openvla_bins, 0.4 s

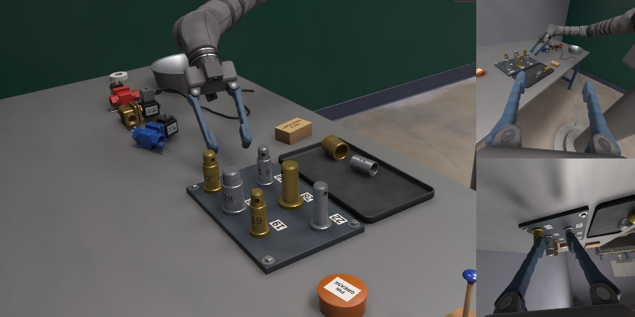R -16 -31 962, 28 90 -35, 95 -20 25, 48. L 543 -178 774, -83 6 55, 47 -44 76, 124. Camera 481, -8 -89 -45

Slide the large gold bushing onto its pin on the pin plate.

196 114 142 155 116 132 98 128 128 128 128 128 128 255
